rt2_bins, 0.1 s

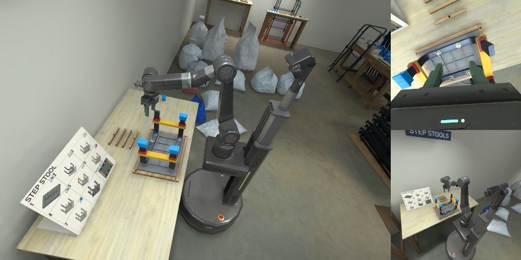R 547 35 297, -1 1 -100, -28 -96 0, 56. Base. Camera 296 918 1047, -2 -73 -68, -98 -12 16

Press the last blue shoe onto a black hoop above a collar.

0 130 108 126 128 128 118 126 128 128 128
